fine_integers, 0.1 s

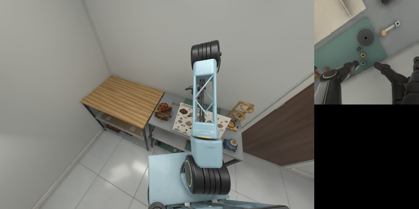R 763 -276 192, 4 2 -100, 89 46 4, 40, tips 0 -33 175, 30 124 157, 0 31 178, -30 125 157. Base. Camera 16 196 987, 64 -5 -77, -8 -100 0
76275,-27638,19181,16243,26621,598,3999,0,-3265,17547,3034,12431,15700,0,3064,17790,-3034,12453,15689,0,0,0

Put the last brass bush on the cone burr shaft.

76281,-30247,14662,15271,27117,669,4015,0,-3276,17540,3034,12423,15700,0,3074,17784,-3034,12459,15682,-10,0,0
